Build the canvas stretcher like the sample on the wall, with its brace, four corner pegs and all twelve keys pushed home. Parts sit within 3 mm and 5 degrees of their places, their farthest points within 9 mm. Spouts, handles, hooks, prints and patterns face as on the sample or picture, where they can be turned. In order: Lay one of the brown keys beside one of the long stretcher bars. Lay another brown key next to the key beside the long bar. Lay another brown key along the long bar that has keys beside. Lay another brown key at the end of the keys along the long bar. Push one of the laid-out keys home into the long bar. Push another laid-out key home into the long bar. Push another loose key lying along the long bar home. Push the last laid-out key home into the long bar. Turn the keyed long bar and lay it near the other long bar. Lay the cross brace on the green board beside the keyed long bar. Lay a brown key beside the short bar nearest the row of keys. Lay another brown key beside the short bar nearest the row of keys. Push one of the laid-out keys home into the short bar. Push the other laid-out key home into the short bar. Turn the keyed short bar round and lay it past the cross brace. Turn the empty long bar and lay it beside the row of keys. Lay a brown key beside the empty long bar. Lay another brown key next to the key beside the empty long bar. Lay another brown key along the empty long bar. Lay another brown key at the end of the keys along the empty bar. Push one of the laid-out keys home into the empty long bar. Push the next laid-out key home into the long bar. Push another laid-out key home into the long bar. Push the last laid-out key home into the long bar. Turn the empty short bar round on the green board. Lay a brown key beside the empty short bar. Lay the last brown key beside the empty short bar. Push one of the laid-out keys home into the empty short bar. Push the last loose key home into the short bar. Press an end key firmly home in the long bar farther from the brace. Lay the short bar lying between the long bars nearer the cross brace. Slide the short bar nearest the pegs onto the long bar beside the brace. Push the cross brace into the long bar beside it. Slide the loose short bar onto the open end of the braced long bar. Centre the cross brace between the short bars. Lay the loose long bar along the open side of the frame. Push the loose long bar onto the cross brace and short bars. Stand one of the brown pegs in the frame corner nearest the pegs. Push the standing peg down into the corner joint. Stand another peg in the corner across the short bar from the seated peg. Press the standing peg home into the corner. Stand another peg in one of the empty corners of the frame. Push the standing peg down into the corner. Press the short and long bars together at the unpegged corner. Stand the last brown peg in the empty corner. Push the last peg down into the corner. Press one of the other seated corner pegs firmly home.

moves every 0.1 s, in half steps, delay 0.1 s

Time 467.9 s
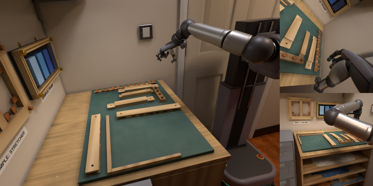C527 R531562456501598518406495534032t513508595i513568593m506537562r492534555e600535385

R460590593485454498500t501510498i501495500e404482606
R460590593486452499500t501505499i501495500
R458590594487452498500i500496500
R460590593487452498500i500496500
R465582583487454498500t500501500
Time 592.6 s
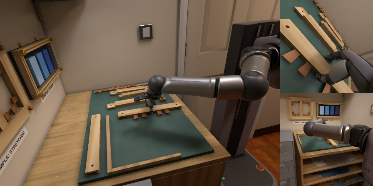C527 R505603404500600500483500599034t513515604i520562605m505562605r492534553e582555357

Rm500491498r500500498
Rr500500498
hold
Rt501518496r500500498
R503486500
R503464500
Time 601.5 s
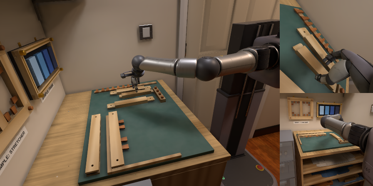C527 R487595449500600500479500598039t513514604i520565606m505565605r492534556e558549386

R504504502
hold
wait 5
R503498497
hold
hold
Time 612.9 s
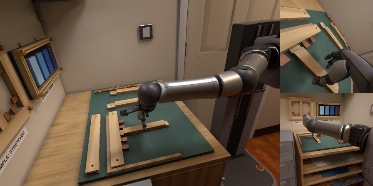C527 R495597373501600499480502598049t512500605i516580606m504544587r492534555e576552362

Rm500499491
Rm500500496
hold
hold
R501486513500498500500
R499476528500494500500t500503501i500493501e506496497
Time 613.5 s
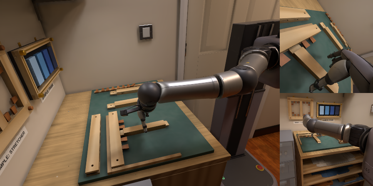C527 R495597373501600499480501598061t512490603i513590604m505537562r492534555e576552362

R494476565500486500500t501509500i500486495e509496495
R489484599500476500500t500511496i500484489
R487492625501472501500t500512491i500487488
R485494638501468501500t500511487i501490492
R484496641501468501500t500511490i501490497
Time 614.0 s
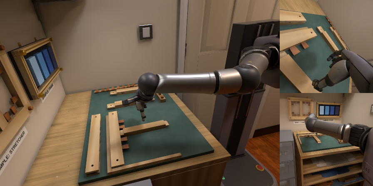C527 R493594389501600498467502594036t513504598i513569593m505537562r492534555e577549361

R486498642501468501500t500511494i501491499e470482527
R484498644501468501500t501510498i501495500e461480538
R484498644503468500500t501505499i501496500
R484498641503468500500i500497500
R484500641501468501500i500498500
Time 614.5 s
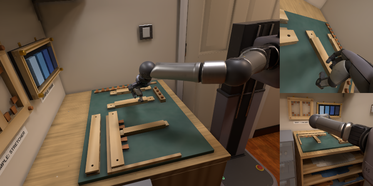C527 R489593418501600499447502585017t514518590i514559592m505537562r492534555e570544369

R486500642501468501500t500502500
R486500642501468501500t500504500
R486500642503468500500t500502500i500497499
R484500641503468500500t500502500i500499500
R484500641501466501500t500502499i500497499
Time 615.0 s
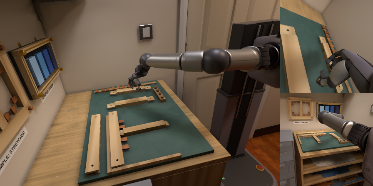C527 R485593447501600499429501571013t514521590i514556591m505537562r492534555e559541386

R485500638501466501500t500501500i500501500
R486500631501466501500
R487502617501468501500
R491512592501476501500
R494522565501484501500
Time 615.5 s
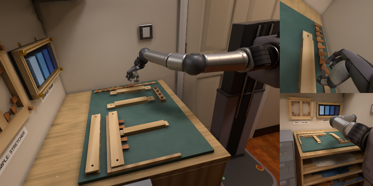C527 R482594472501600500416501555012t514522590i514557591m505537562r492534555e552551405

R498532537
R500536518
R501528507
hold
hold
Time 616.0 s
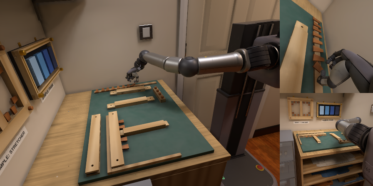C527 R481600481500600500413500549012t514522590i514557591m505537562r492534555e552557415

hold
R503498497
hold
R503504497
R503512497500502500500
R502520496
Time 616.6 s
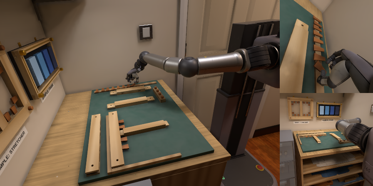C527 R481601481500600500413500549012t514522590i514557591m505537562r492534555e552557415

R502522496
R502518496
hold
hold
hold
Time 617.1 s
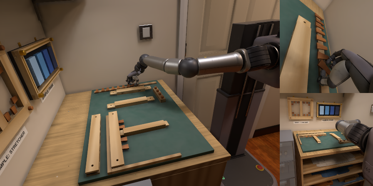C527 R481605480500600500413500550012t514522590i514557591m505537562r492534555e552557415

Rt501505500i501495500
hold
hold
Rt500502500i500495500
Rt500498500i500499500
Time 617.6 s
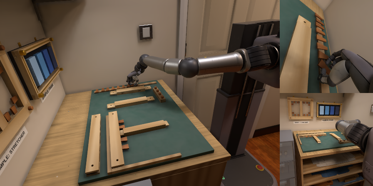C527 R481605480500600500413500550006t515526591i515552592m505537562r492534555e552557415

R503498500t500500499i500498499m500500498r500500498
Rm500500497
Rt500503499i500497499r500500497
Rm500500497
Rr500500498
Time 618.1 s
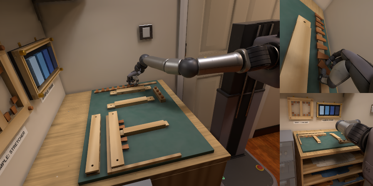C527 R481605480500600500413500550006t514526590i515551591m505537559r492534553e552558415

Rt500503499m500500497r500500498
Ri500497499
R503496497r500501498
R503476497
R502454496
R497438484501492501500
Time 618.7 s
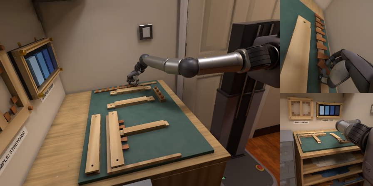C527 R481604480500600500413500550005t514526590i515550591m505537556r492535550e552557415

R490436468500484500500
R484452450500472500500
R476472435500462500500
R471488424499456501500
R470494419499452501500
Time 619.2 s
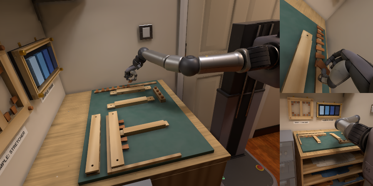C527 R478594472500600500406500535005t514526590i515550591m505537556r492535550e552554412

R470496416500452500500
R470496416500452500500
R472498418500452500500
R473500422499452501500
R479506435499460501500
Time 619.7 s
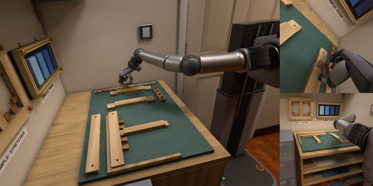C527 R471594456500600500400500502005t514526590i515550591m505537556r492535550e552554411

R485514451499468501500
R490528466
R494542478500490500500
R498548486
R500546494
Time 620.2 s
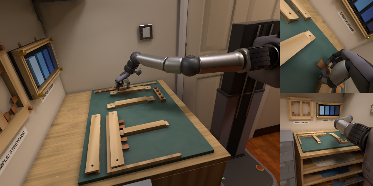C527 R468599448500600499401500484005t514526590i515550591m505537556r492535550e552555412

R502530496
hold
hold
hold
hold
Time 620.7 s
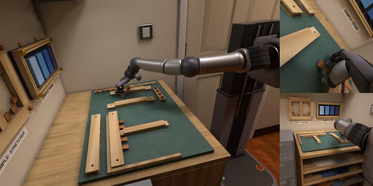C527 R468604447500600500401500484005t514526590i515550591m505537556r492535550e552556412

hold
hold
R503498497
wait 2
R503498503499498501500
R501500507496496501500
R502500511
R502500514497498500500
R501496513
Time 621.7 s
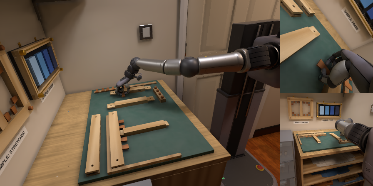C527 R468605448500600498402499483005t514526590i515550591m505537556r492535550e552556414

R501496513
hold
hold
hold
hold
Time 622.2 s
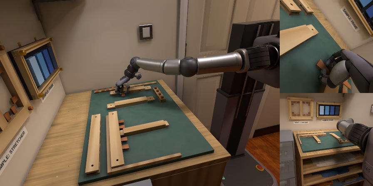C527 R467604450500600497402499482005t514526590i515550591m505537556r492535550e552557417

R503498503
R501498504
R501498504
hold
hold
hold
